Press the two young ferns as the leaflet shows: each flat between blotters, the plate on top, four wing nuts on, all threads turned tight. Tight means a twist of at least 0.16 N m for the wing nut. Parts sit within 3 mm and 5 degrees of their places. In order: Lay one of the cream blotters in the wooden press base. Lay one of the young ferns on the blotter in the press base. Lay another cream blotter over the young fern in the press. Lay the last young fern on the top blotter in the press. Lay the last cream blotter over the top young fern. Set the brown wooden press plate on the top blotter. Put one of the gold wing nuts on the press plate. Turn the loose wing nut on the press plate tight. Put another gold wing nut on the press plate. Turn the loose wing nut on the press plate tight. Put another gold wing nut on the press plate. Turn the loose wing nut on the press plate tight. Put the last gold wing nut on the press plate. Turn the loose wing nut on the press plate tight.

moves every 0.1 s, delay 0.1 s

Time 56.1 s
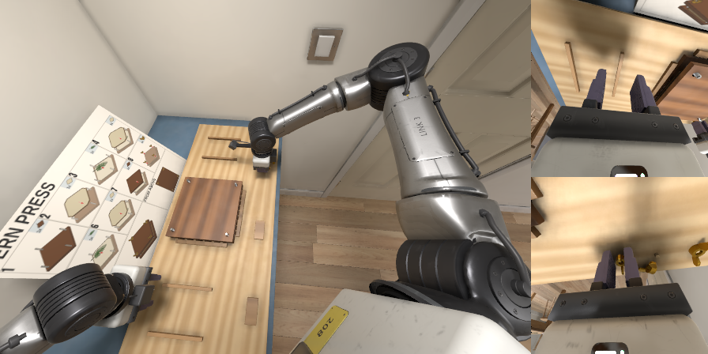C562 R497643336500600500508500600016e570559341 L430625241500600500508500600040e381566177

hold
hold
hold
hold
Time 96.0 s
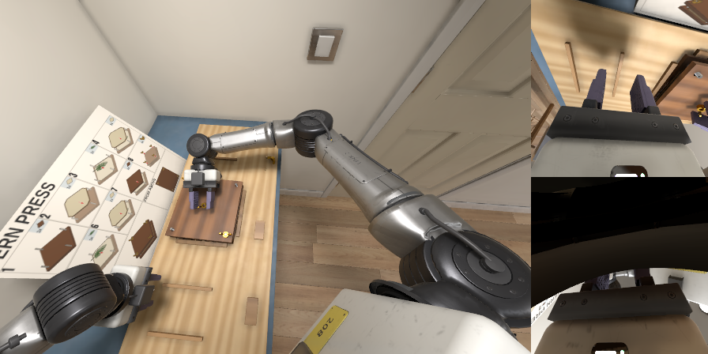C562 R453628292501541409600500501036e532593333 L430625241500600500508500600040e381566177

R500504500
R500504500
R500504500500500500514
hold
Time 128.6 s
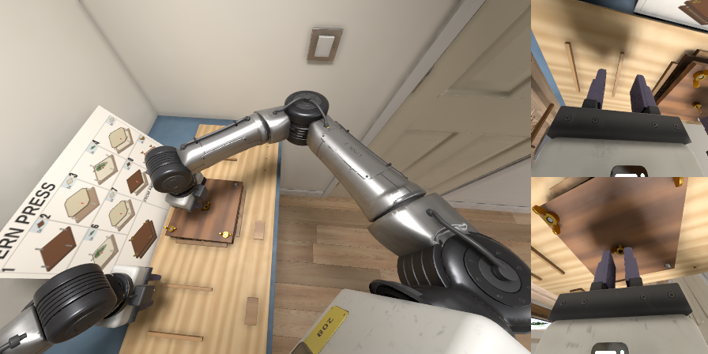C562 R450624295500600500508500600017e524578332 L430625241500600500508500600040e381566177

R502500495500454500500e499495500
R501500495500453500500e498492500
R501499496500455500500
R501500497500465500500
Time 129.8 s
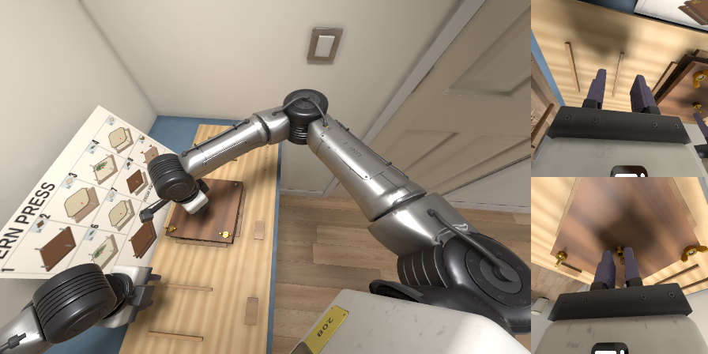C562 R452628293500600499428500569017e523578332 L430625241500600500508500600040e381566177

R500512500
R500509500
hold
hold
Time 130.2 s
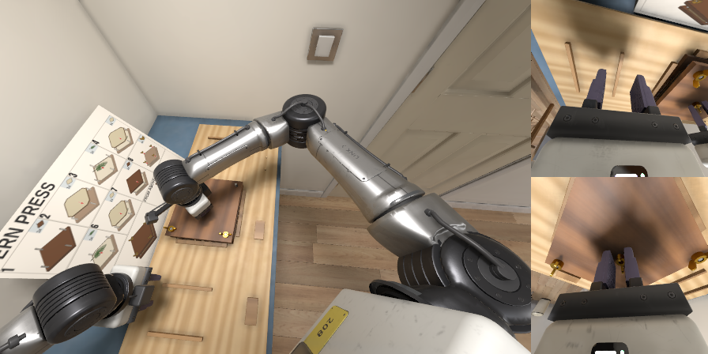C562 R452632293500600500429500570017e523580332 L430625241500600500508500600040e381566177

hold
R500500500500500500483
hold
hold
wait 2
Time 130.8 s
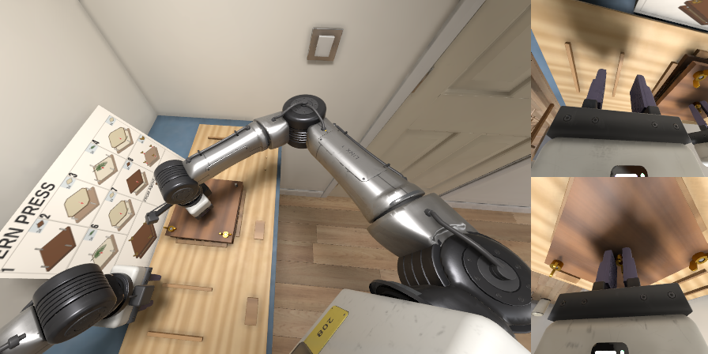C562 R452632293500600500429500570004e523580332 L430625241500600500508500600040e381566177

hold
hold
hold
R500494501
R502488503500502500500
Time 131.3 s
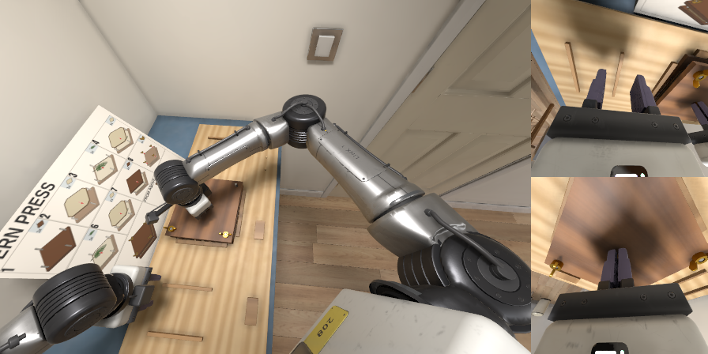C562 R452632293500600500429500570003e523580332 L430625241500600500508500600040e381566177

R509485510500511500500
R517487517500520500500
R525490525500529500500
R530493530500536500500e536495513
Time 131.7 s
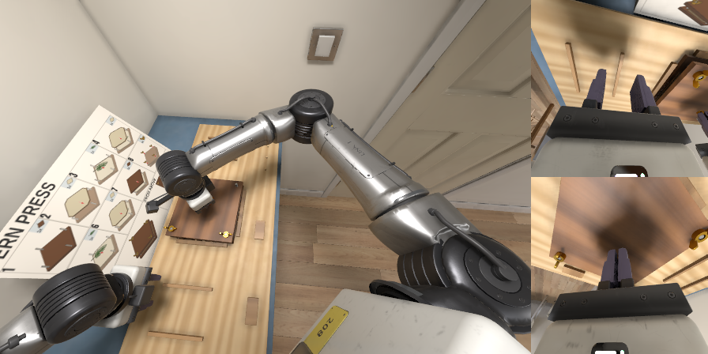C562 R457626298500600500444500583003e532578336 L430625241500600500508500600040e381566177

R532494534500539500500e541494513
R530495533500537499500
R524496525500529499500
R516497516500519500500
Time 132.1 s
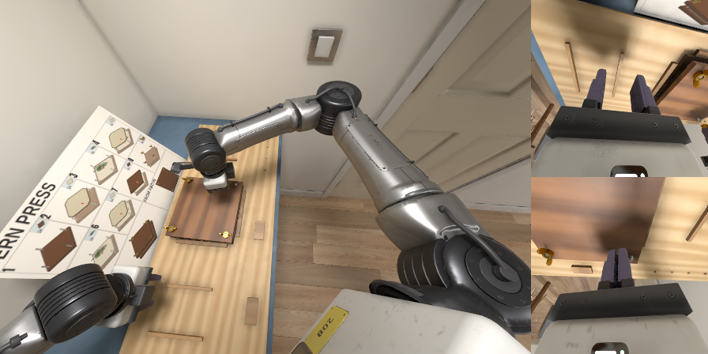C562 R470624312500600500496500600003e547576340 L430626241500600500508500600040e381566177

R508499508500510500500
hold
hold
hold
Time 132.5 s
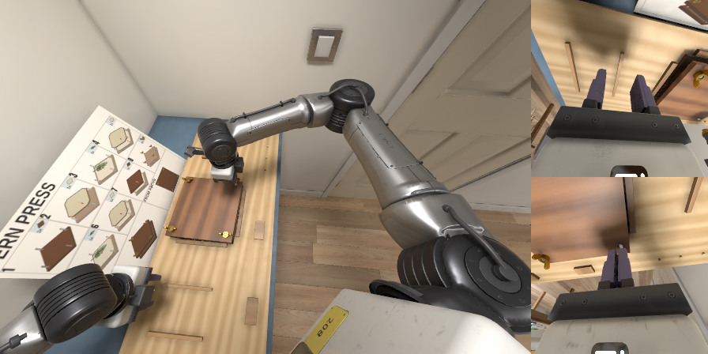C562 R473623315500600500509500600003e550576341 L430626241500600500508500600040e381566177

R499506500
R499511500
R500512500
R500510500
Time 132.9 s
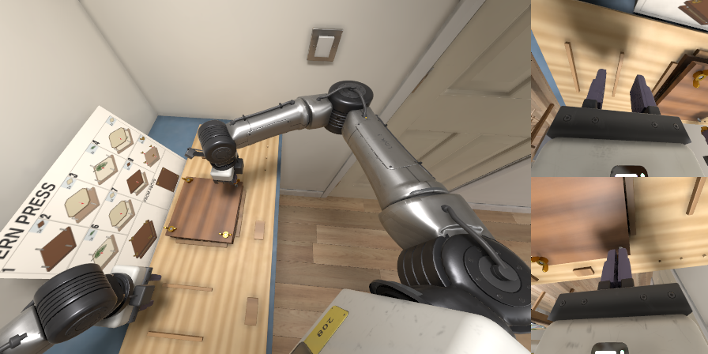C562 R473627315500600500508500600003e550578340 L430626241500600500508500600040e381566177

R500508501
R499506500
R499506500
R500506500
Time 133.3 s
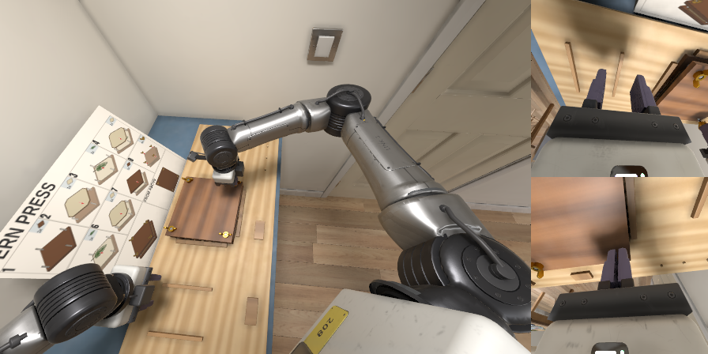C562 R472630315500600500508500600003e550580340 L430626241500600500508500600040e381566177

hold
hold
R500502500
R499498500
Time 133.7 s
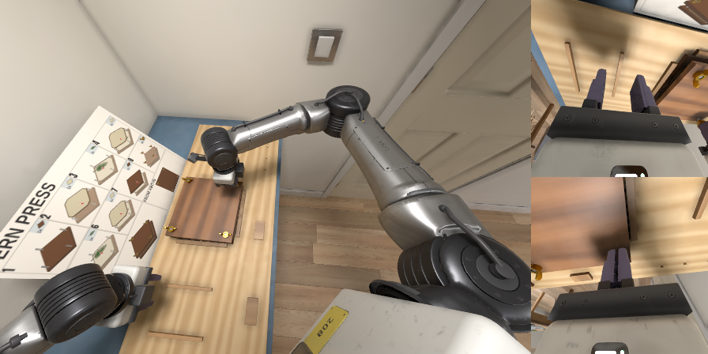C562 R473631315500600500508500600003e550580340 L431626241500600500508500600040e381566177

R498498500
hold
R498498499
R499498497
R500499497
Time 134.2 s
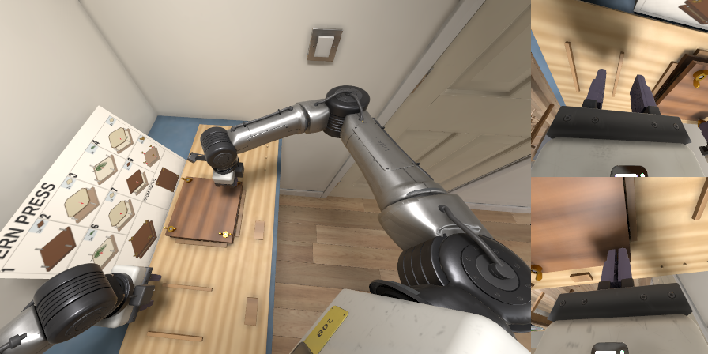C562 R472630315500600500508500600003e550580340 L430626241500600500508500600040e381566177

R501500498
R502500499
R502500500
R501500501
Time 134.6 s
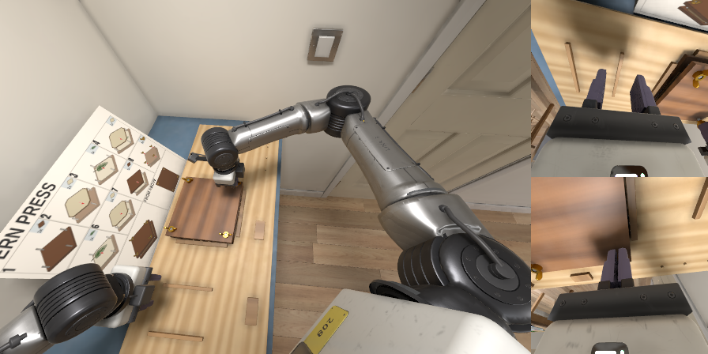C562 R473630315500600500508500600003e551580340 L430626241500600500508500600040e381566177

R500500502
R499500502
R498500501
R498500500
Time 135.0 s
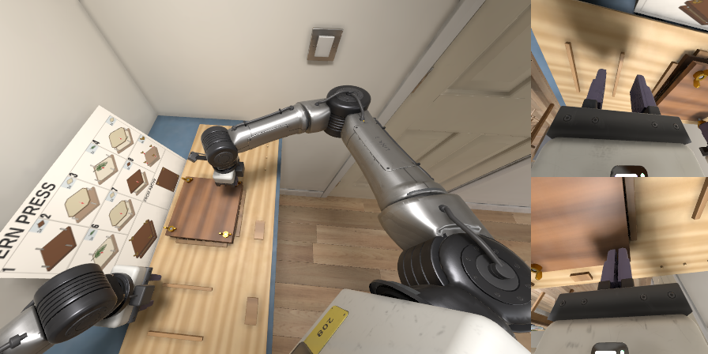C562 R472630315500600500508500600003e550580340 L430626241500600500508500600040e381566177

R498500499
R499500499
R500501499
R501502499
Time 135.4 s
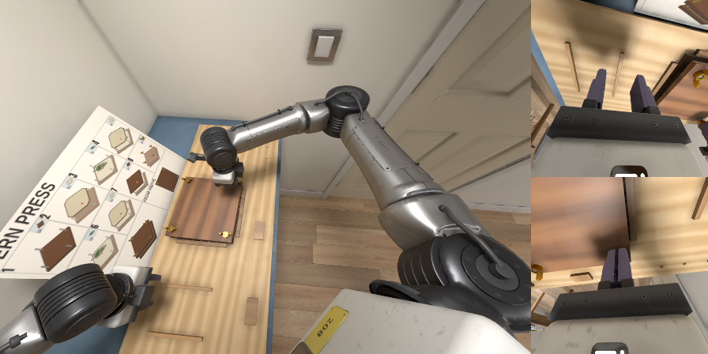C562 R472630315500600500508500600003e550580340 L430626241500600500508500600040e381566177

R501502500
hold
R500501500
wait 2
R500501500500500500540
R500501500500500500540
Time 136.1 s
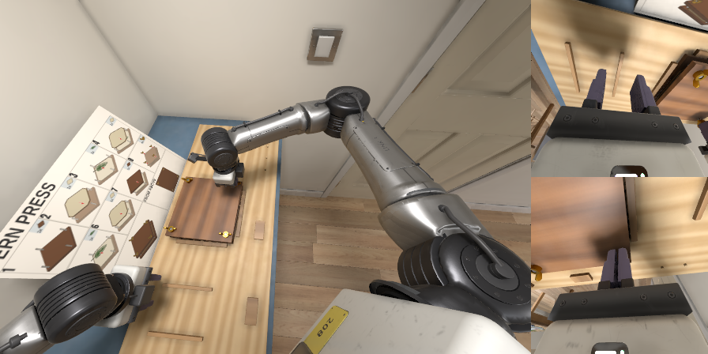C562 R472631315500600500508500600003e550580340 L430626241500600500508500600040e381566177

R500501500500500500540
R500501500500500500540
R500500500500500500532
hold
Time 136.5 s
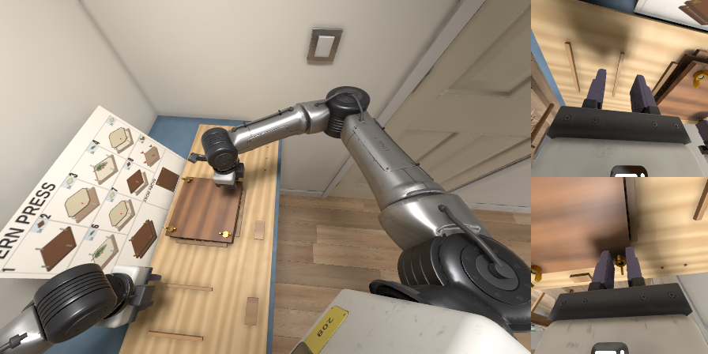C562 R472631315500600500508500600035e550580340 L430626241500600500508500600040e381566177

hold
hold
R495502503
R487505509
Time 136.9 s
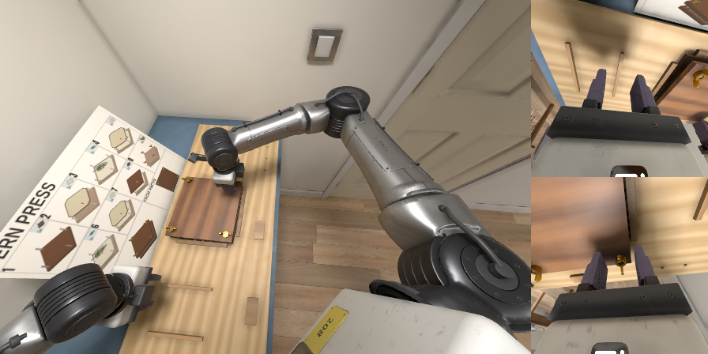C562 R472631316500600500509500600044e550581340 L430626241500600500508500600040e381566177

R485505514
R490503517e493498499
R497501518e501495501
R503500518
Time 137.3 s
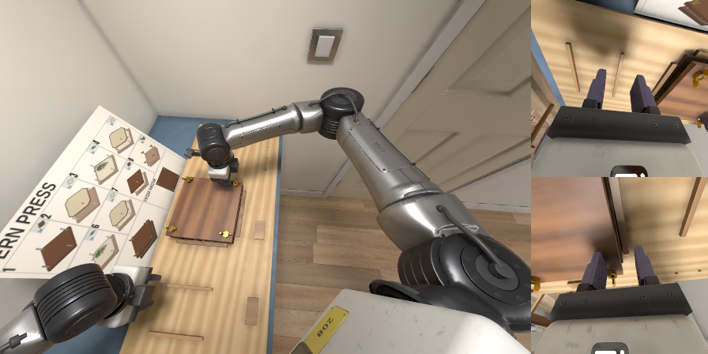C562 R467633322500600500508500600044e547580340 L430625241500600500508500600040e381566177

R513500515
R525500508
R534500502
R537501496
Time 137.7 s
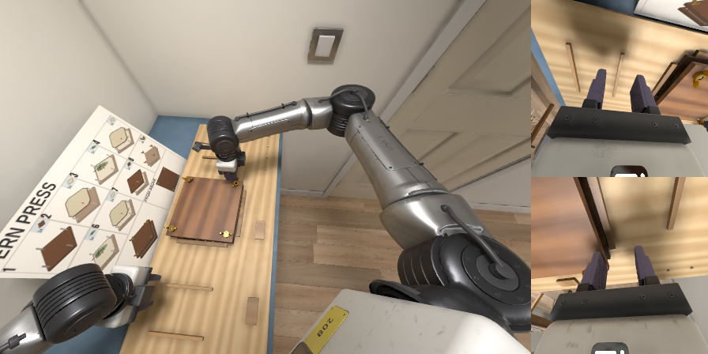C562 R476632326499600500509500600044e557580341 L430625241500600500508500600040e381566177

R530501490
R516501485
R503500481
R497500481
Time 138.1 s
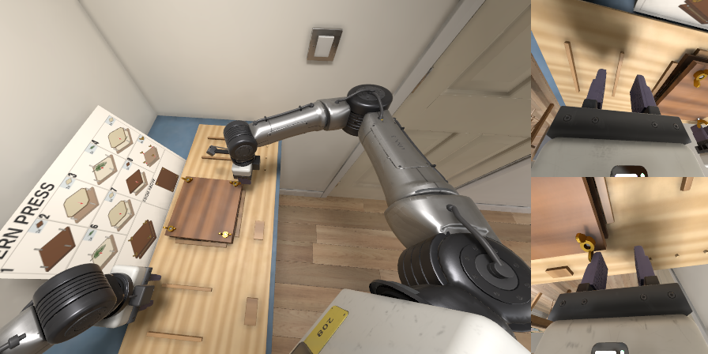C562 R484633321499600500509500600044e563580341 L430625241500600500508500600040e381566177

R488500484
R476501490
R466500497
R462500504
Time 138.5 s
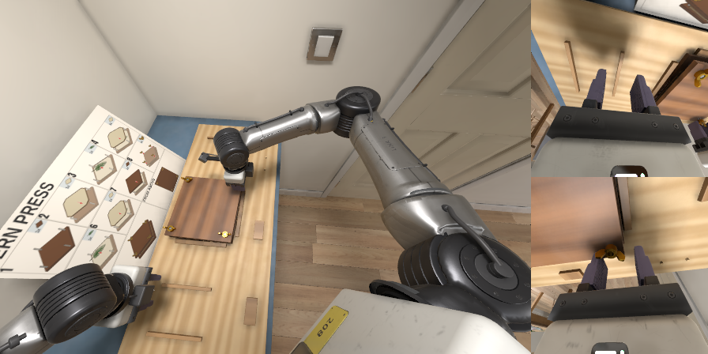C562 R475633317500600500508500600044e553581340 L431625241500600500508500600040e381566177

R470499510e473497496
R485500515e489494499
R497500519e499498500
R504500519e506500501
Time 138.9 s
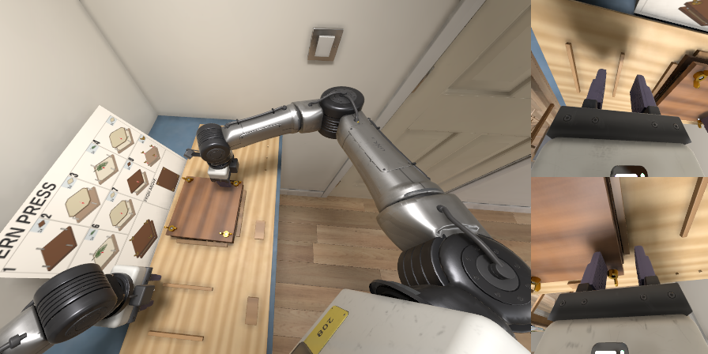C562 R468633323500600499508501600045e547580340 L430625241500600500508500600040e381567177

R513500516
R525500510
R534500503
R538501497
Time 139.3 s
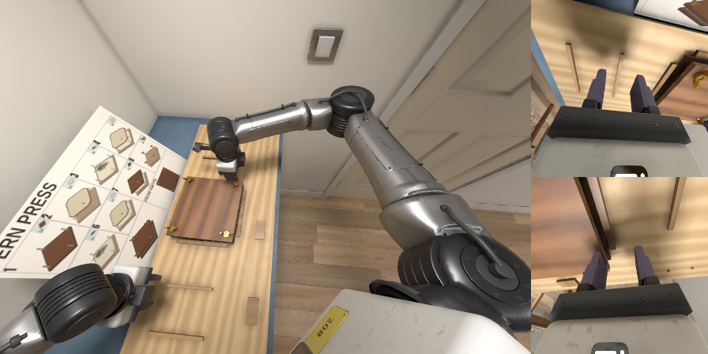C562 R476633326499600500509500600044e557580341 L430626241500600500508500600040e381567177

R531501490
R516500484
R503500481
R497500481
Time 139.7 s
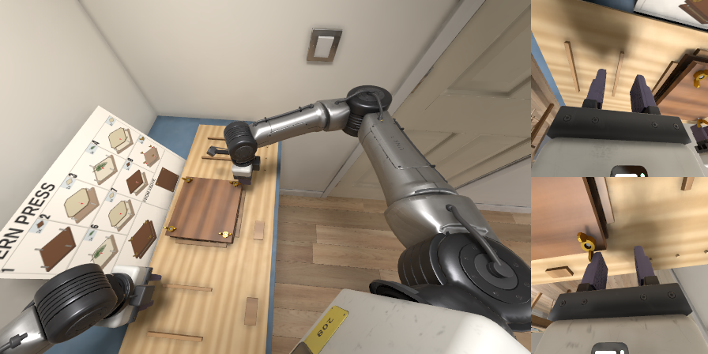C562 R484633320500600500509500600044e563581341 L430626241500600500508500600040e381567177

R488501484
R475501490
R466500498e466499497
R462499504e466498496
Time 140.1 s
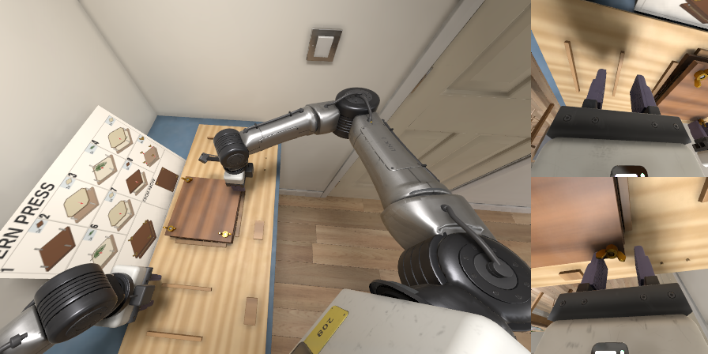C562 R473633317500600500508500600044e553581340 L430626241500600500508500600040e381566177

R470500510e474499496
R485501515e488499498
R497500518
R504500520
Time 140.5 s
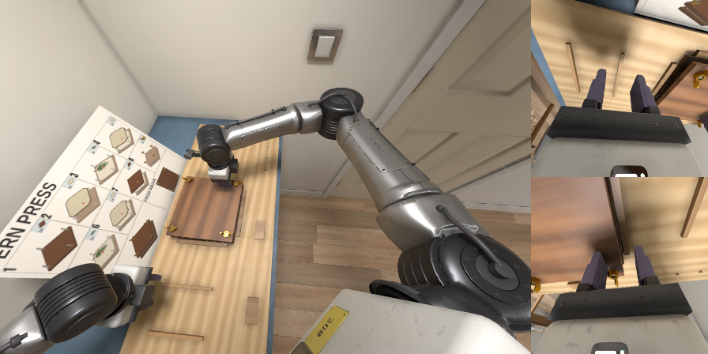C562 R467633322500600499508501600045e547581340 L430626241500600500508500600040e381566177

R513500516
R525500510
R534500503
R538500497
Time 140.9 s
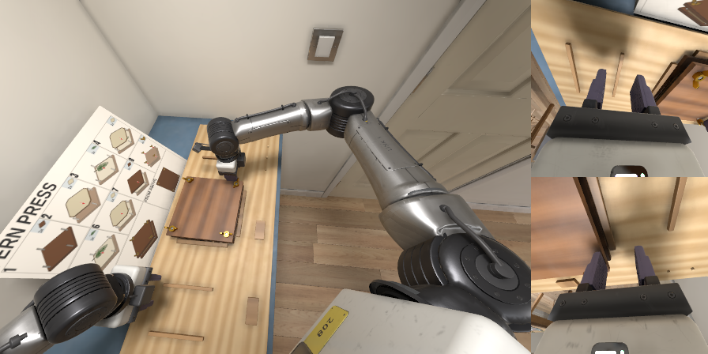C562 R478633326499600500509500600044e557581341 L430626241500600500508500600040e381566177

R531501490
R516501484
R503500481
R496500481
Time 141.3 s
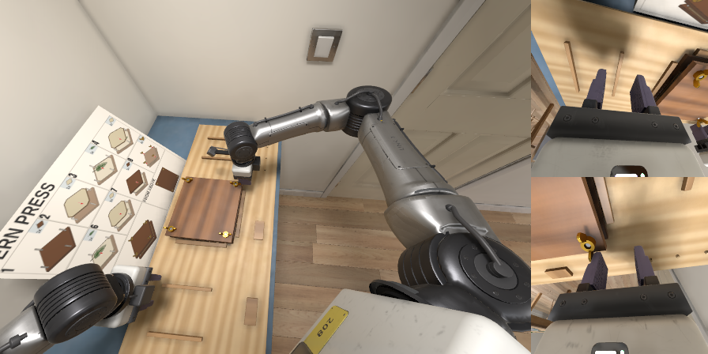C562 R484634321499600500509500600044e563581341 L430626241500600500508500600040e381566177

R496500484
hold
hold
hold
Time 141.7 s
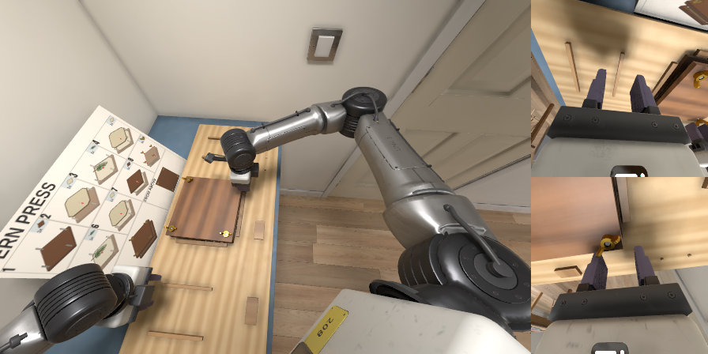C562 R483634317500600500508500600044e561581341 L430626241500600500508500600040e381566177

hold
hold
R485501499
R470501500e470498498
R462500503
